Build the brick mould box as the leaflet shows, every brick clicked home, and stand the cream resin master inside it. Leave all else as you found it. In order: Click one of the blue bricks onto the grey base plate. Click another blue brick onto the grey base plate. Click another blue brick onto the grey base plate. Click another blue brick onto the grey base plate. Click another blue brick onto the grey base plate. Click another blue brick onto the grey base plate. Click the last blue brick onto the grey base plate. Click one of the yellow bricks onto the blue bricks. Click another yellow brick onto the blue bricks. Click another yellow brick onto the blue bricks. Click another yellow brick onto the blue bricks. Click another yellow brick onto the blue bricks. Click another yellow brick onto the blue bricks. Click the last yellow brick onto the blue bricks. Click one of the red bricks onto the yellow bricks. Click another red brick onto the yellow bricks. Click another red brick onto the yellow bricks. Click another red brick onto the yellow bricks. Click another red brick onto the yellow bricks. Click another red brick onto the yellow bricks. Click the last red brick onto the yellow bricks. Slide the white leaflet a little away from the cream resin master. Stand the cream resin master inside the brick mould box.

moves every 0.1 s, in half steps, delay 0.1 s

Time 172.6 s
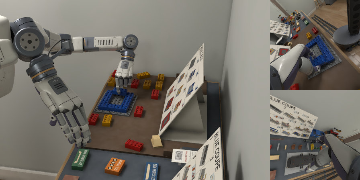C527 R459624451500600500577500436096t515488623i521606624m504606625r487607622l472604602e364591435 L485701658498600499522501598015t516474624i515433625m507455563r490457556l478458551e417651669

L500512500t500490498i501510498
Lt500492498i501509498
Lt500493498i501508498m500500501
Li501507498l501500501
Lt500494499m500500502r500500501
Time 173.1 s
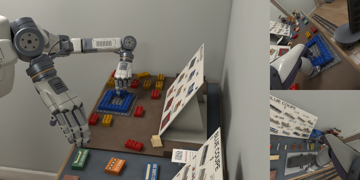C527 R459624451500600500577500436096t515488623i521606624m504606625r487607622l472604602e364591435 L485703658500600499522501598016t515475624i515433625m507455563r490457556l478458551e415653669

L500500500t501490498i502510497
L498502501t501484497i502515496
L500504503499500498500t501480495i503518495m500500499r500500499
L500508503t501479494i503520494l500500499
L500508500t501481495i503519495
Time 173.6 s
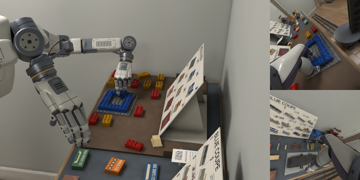C527 R459624451500600500577500436096t515488623i521606624m504606625r487607622l472604602e364591435 L485704659501600498522501598015t515474624i515433625m507455564r490457557l479458552e415653669

L498508494t501484496i502516495
L497506487t501487497i502514496
L499506496t501489497i502511497
L502506506t501484496i502511497
L502510506t502473491i503522492m500500501r500500501l500500501e503494503
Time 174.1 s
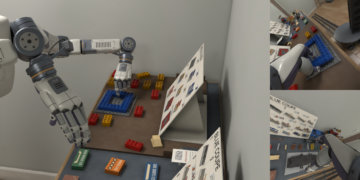C527 R459624451500600500577500436096t515488623i521606624m504606625r487607622l472604602e364591435 L485705658501600498522501598015t515475624i516434625m507455563r490457556l478458551e414654668

L501514502t504465486i506534485
L500526500i506535484r500499500
L500536500t504465486m500500499
L498534501l500500499
L500528503
